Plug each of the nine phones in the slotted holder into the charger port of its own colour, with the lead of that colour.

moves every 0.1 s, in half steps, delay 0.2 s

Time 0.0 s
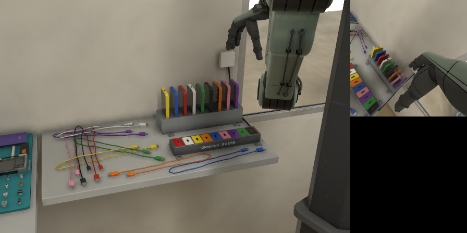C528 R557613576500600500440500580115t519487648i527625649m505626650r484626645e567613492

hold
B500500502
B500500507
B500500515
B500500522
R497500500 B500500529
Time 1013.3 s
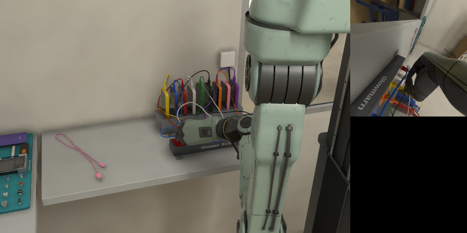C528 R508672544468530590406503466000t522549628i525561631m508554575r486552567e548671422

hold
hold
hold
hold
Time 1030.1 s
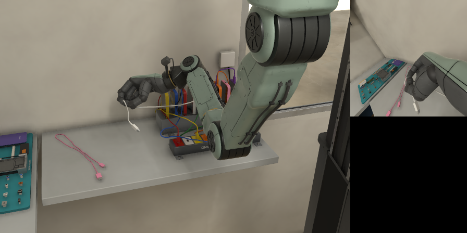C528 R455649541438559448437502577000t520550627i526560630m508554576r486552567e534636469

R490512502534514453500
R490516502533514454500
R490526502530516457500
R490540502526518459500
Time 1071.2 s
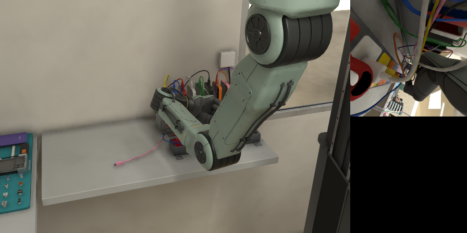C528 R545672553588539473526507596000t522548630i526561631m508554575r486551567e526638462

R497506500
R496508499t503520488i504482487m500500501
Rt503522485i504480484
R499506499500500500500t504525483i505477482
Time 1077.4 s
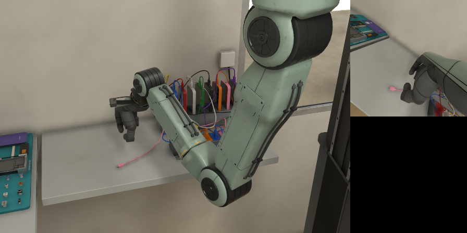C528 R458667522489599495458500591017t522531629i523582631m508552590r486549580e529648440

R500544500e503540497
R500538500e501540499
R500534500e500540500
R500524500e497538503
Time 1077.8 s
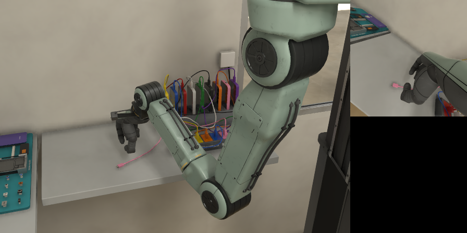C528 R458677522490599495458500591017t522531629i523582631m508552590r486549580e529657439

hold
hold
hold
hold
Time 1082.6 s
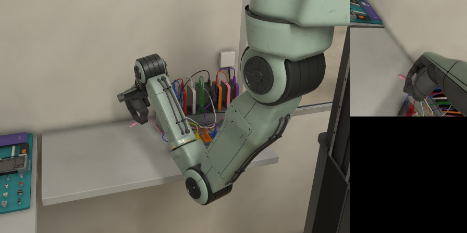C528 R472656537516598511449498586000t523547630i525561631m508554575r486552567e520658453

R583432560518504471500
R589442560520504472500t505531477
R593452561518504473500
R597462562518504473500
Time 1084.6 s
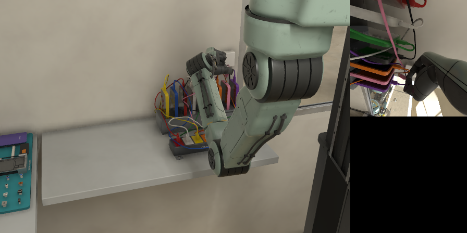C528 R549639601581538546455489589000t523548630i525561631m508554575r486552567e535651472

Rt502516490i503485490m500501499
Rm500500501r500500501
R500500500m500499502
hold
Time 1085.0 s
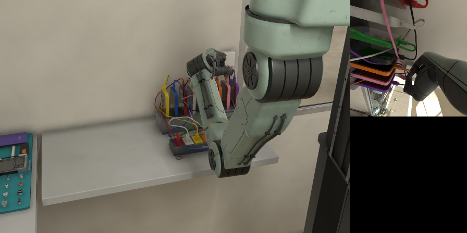C528 R549640601580538546455489588000t523548630i525561631m508555573r486552565e535652471

R500500500500504500500
R497500500497512497500m500500501
R496500502494520495500
R496500502491528492500r500499501
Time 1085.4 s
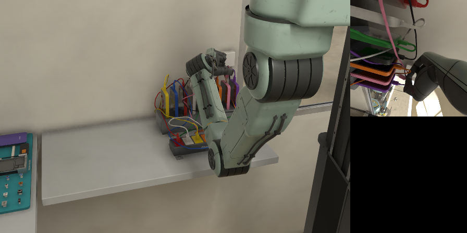C528 R549640601582538544457489590000t523548630i526561631m508554575r486552566e535651472

R494500500491534492500t502517489i503484489
R494500500491536492500t502518488i503483488
R497500500491534492500t503521486i504481485
R499498499493530493500t504524484i505478483
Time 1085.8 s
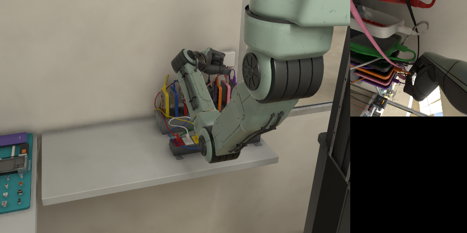C528 R548640600591535522478497597000t523548630i526561631m508554575r486552567e529645479

R499498499494522495500t504527481i505476480
Rt505529478i506474477
Rt504528480i506475479
R500500500500500500500t504524483i505478483m500501498r500501498
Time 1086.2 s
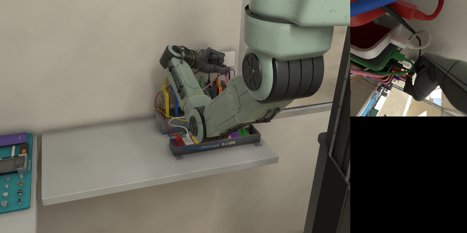C528 R548640599595531502497503600000t523548630i525561631m508554575r486551567e523635488

R500500500t503520486i504481486
Rt502516490i503485490
Rm500499500
Rm500499501r500500501
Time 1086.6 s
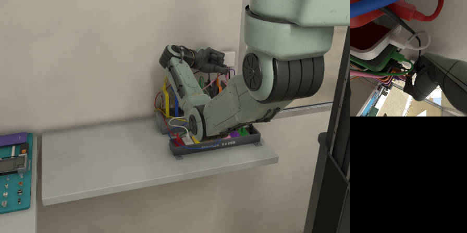C528 R548640599595531502498503600000t523548630i525561631m508555574r486552566e523634488

hold
R500502500m500500501
R497510497m500500501
R496516496
R497514497
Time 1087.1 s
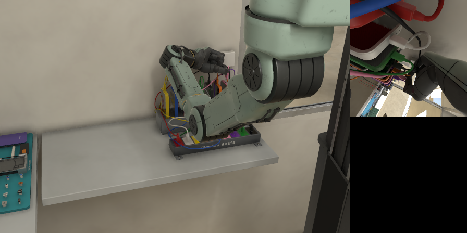C528 R548640599595531502497503600000t523548630i525561631m508554574r486552566e523634488

R500508500r500499501
R500508500
R500510500
R499510499t502519488i503483488
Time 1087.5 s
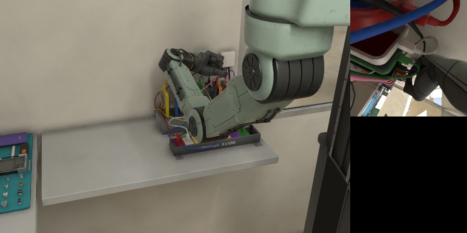C528 R548643599595531502497503600000t523548630i525561631m508554575r486552567e523635488

R497512500500500500500t503522486i504480485
Rt504524483i505478482
Rt504527481i505476480
Rt505529478i506474477
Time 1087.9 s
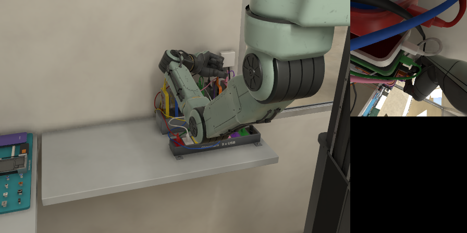C528 R547644598595531502497502600000t523548630i526561631m508554575r486551567e523635488

Rt505531476i507472475
hold
hold
R496512499
R494518498
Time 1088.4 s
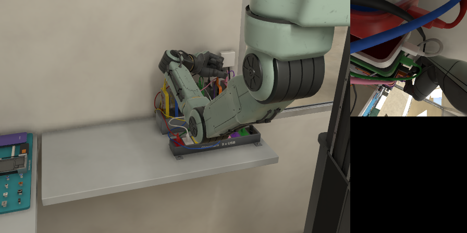C528 R547644599595531502497502600000t523548630i525561631m508554575r486551567e523635488

R496520499
R497520500
hold
hold
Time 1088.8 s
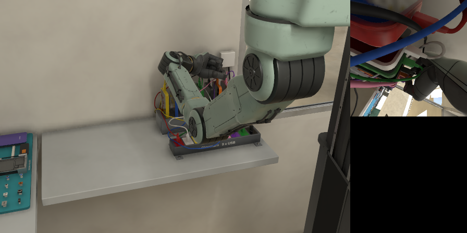C528 R547645598595531502497502600000t523548630i525561631m508554575r486551567e523635487

hold
R499508501500500500500t504527480i506476479m500500502r500500501
R499500501t502511491i502493491m500499506r500498505
R499498501t500489497i499514498m500499510r500497509
Rt499480500i497522499m500499511r500500508
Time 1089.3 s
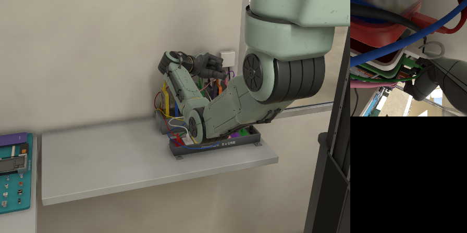C528 R547645598595532502497502600000t523548630i525561631m508554575r486551568e523635487

R497498500t500477503i497524501r500499507
R497494500t500480502i498519501m500499504r500499504
R497492500t500488499i498512500m500500502
R496494499t500494498i499507500r500500501
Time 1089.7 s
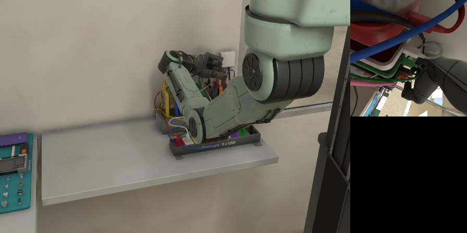C528 R546644598595532502497502600016t522532629i523580630m508553587r486550577e523635487

R491492498t500501499i499504501
R487490497t500506500i500501501
R480486496t500507500i500499501
R474482493i500498501
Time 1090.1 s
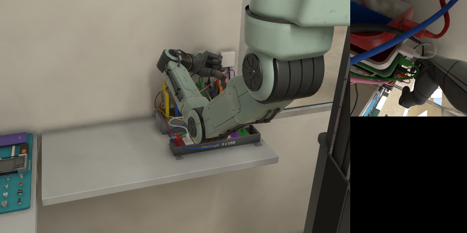C528 R545643598595531502497502600031t522521628i522590629m508553589r486548579e522635487

R468474491t500503500i500497501
R462468488i500497501
R464464487i500496500
R470464489
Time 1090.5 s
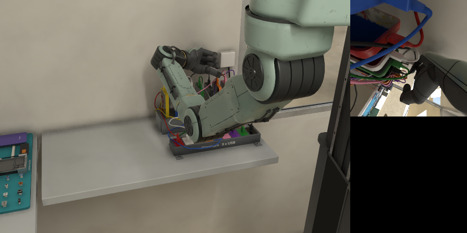C528 R540639597595531502497502600024t522528628i522589631m508553589r486549579e519634487

R477472493i500498499
R486482495
R494492498
hold
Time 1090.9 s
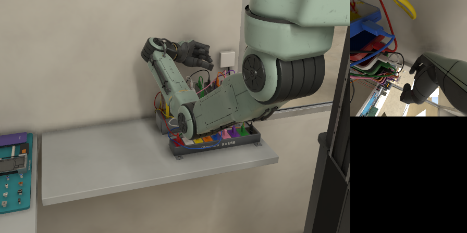C528 R533631594595531502497502600021t522529628i522585631m508553589r486549579e515631488

hold
R501492487500496503500
R505486473499492504500
R510484458498488506500
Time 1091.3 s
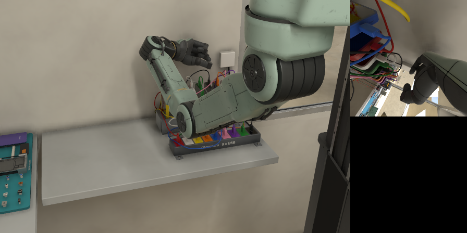C528 R532630594595531502497502600021t522529628i522584630m508553589r486549579e514631488

R517482451496484507500
R520482448496484507500
R524486443498484509500
R529492437496484510500
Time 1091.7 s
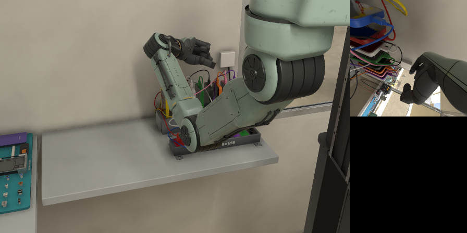C528 R534627586593536511487503599021t522529628i522584630m508553589r486549579e518640481

R533492436495484509500
R536494433495482509500
R541500427495480512500
R547504424495478512500
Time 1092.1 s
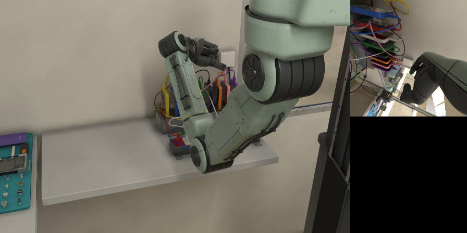C528 R539625573588543523473504596021t522529628i522584630m508553589r486549579e525649471

R549506421494478513500
R551506419494478513500
R544506429495480512500
R531504450496486507500
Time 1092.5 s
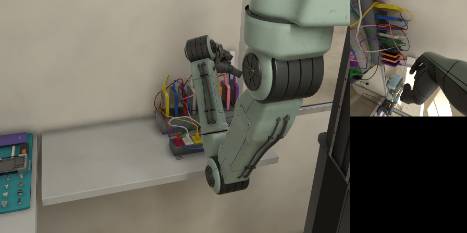C528 R548625557578551536456504590021t522529628i522584630m508553589r486549579e535658460

R518504471496494504500
hold
R501502499
hold
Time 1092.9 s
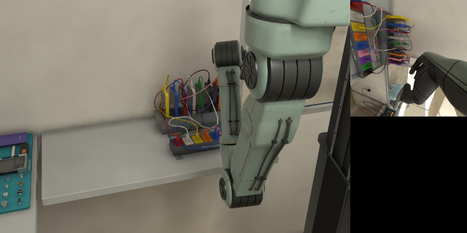C528 R555626545570557544445503584021t522529628i522584630m508553589r486549579e541662453

R500500500500500500500
hold
hold
R500506500500494500500t500502500i500497500
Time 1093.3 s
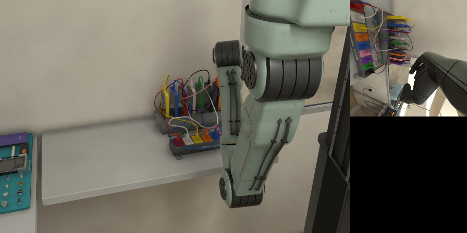C528 R555627545570557543446503584021t522529628i522584630m508553589r486549579e542662453

R500516500503486500500t500504500i500495500
R501526499504476498500
R501534496506466500500t500503500i500495500
R501540496506460500500t500502500i500495500
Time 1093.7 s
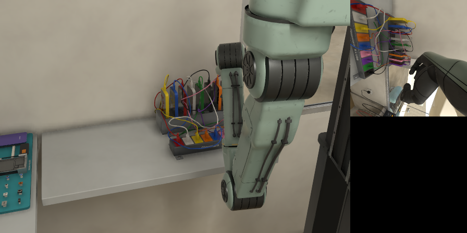C528 R555628546568557547441503581018t522530628i523582630m508553589r486549579e543663450

R503544497506458500500t500502500i501495500
R503546497506456500500t500502500i501495500
R501546499506456500500t500503500i501495500
R501546499506456500500t500503500i500495500
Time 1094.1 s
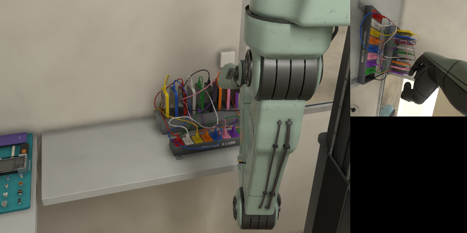C528 R554637546551554567421501561011t522534628i523576630m508553589r486549579e549667436

R501546501506456500500t500504500i500495500
R502548504506454500500i500495500
R500552506506450500500t500503500i501495500
R499554507506450500500t500503500i501495500
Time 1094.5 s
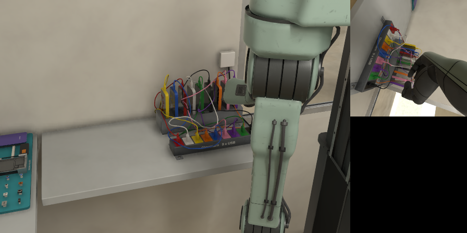C528 R554647546526550582405499531005t522537629i524570631m508553589r486549579e551668428

R498556511506450500500t500504500i501495500
R497558516506454500500t500505500
R496554520504464498500t500505500i500498500
R494546519501474499500t500505500
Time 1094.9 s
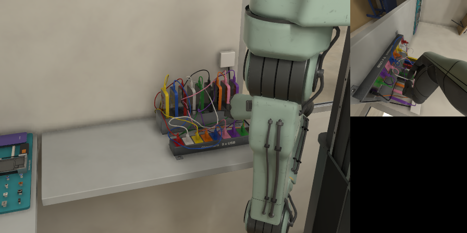C528 R552659548493546589400499493000t522541629i525564631m508553589r486549579e555667432

R493536517501484499500t500505500
R494528516t500505500
R494522513t500501499i500499499
R496514510t500502498i500497498m500500498r500500498
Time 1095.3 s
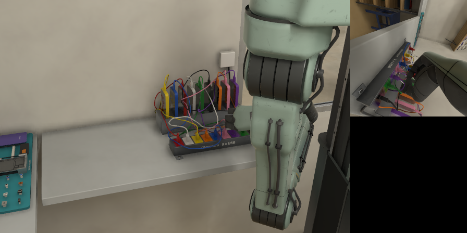C528 R550669552475543587404500472000t522546629i525563631m508553589r486549579e559666440

R499508507m500500496r500500496
R500504503
Rm500500496r500500497
Rm500500497r500501497
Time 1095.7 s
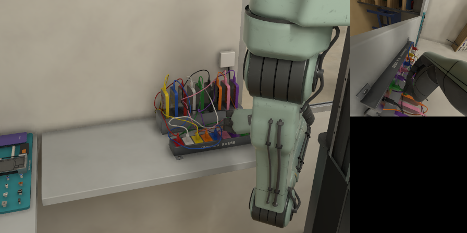C528 R549673555475543586404500472000t522547628i525562630m508553587r486549578e559665441

R500500500
hold
R500500500500498500500m500500499
hold
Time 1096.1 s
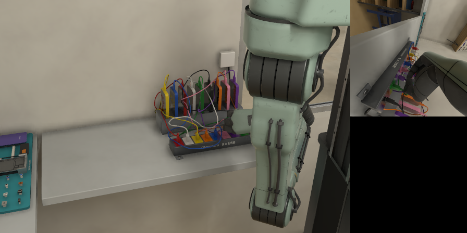C528 R549673555475544586404500472000t522547628i525562630m508553583r486549574e559665441

hold
R500502503
R500506503t500501499i500498499
R500508503
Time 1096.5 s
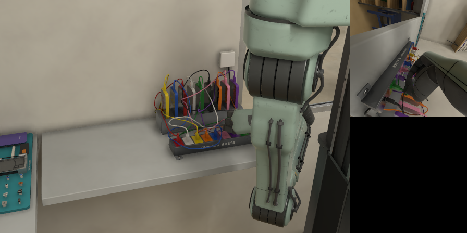C528 R549673555474543586404500471000t522547628i525562630m508553582r486550573e559665441

R500510500
R501510499i500499499
R501512499
R500512500
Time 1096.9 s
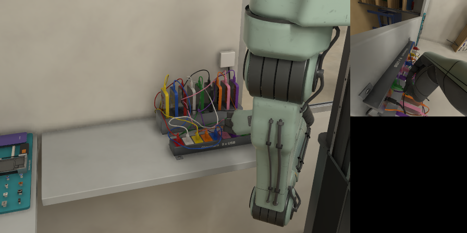C528 R549674555474543586404500471000t522547628i525562630m508553582r486550573e559665441

hold
Rt501506497i501494498
Rt503518490i504484490
Rt505527482i506475482m500500498r500500498
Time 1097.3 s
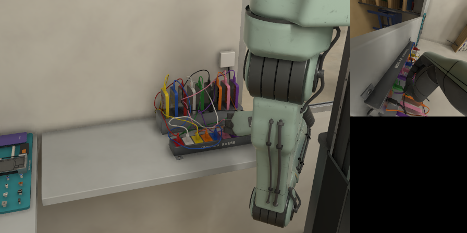C528 R549675555474543586404500471000t522547628i525562629m508553582r486550573e559665441

Rt505528481i506474480m500500496r500501497
hold
Rm500500497r500501497
R499504501m500501497r500501497
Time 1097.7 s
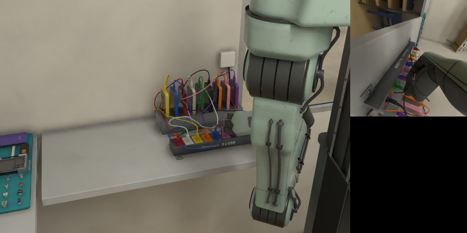C528 R549675555474543586404500471000t522549627i526561629m508553581r486550572e559665441

R499496501
R500488497t506528480i506474479
R500476492
R490462481i506474478
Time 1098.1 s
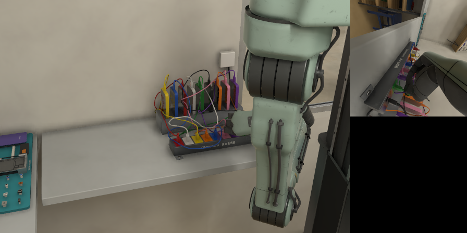C528 R549674555474544586404500471000t522549628i526560630m509554577r486551568e559665441

R477452474
R453448469
R431452463t503515491i503487491
R410464460m500499502r500499502
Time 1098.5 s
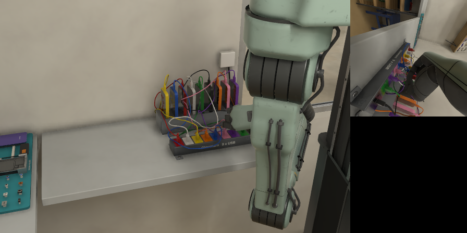C528 R547667551474544586404500471000t522549628i526560630m509554576r486551568e558666439

R394478459m500500501r500500501
R392492465t503516490m500501497r500501498
R399506472t503513491i503490492m500501497r500501497
R418520481t502509493i502493494m500501497r500501497
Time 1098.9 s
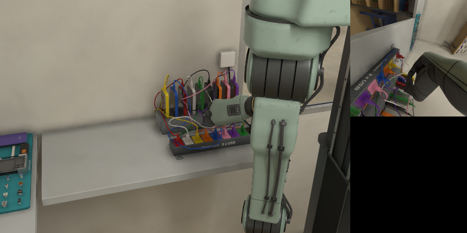C528 R528658543475544586404501472000t522549628i526560630m509553577r486551569e552668431

R434528487t502508494i503494495m500501497r500501497
R447534493t501504497i502497498
R459538498t500499499i498502501m500501497r500501497
R470536503t500497500i496505502m500500501r500501501
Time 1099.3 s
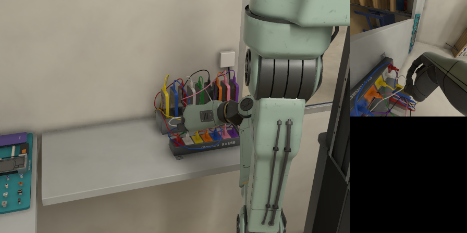C528 R509662538475544586404501472000t522549627i529561628m509555573r486552565e548669422

R479532505t500497500m500498505r500499504
R488526505m500498507r500498506
R493520505t502511494i502490494m500498508r500498506
R497514503t504522487i504480486m500499504
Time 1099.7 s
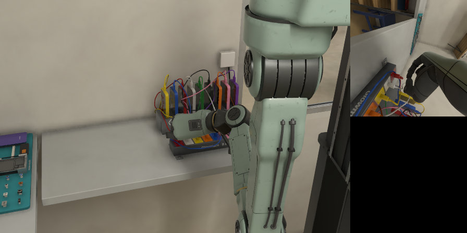C528 R501669538474544586404500471000t522546627i527564630m509555573r486552565e548669420

R500510503t505527482i503476481m500500501r500500501
Rt504521486i500484488m500500497r500501497
Rt505517489i503485489
Rt505512492i504488492m500500497r500501497
